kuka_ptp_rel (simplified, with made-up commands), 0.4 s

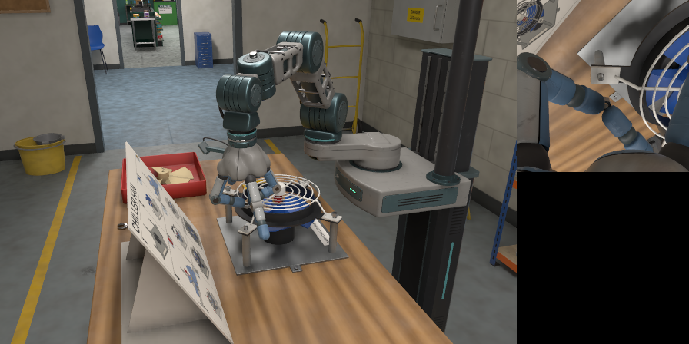R joints 12 -58 37 69 -2 77 -135, 532 302 143, -4 -4 -100, -100 -5 5, 5, tips 0 -11 127, 126 0 136, 0 12 128, -124 0 138. Torso joints 597. Base. Camera 723 1159 597, -23 -90 -38, -97 25 -1

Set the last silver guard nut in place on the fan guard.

PTP_REL {A1 0.48, A2 -0.57, A3 1.45, A4 1.31, A5 0.75, A6 -2.70, A7 -1.47}
GRIP(0.0)
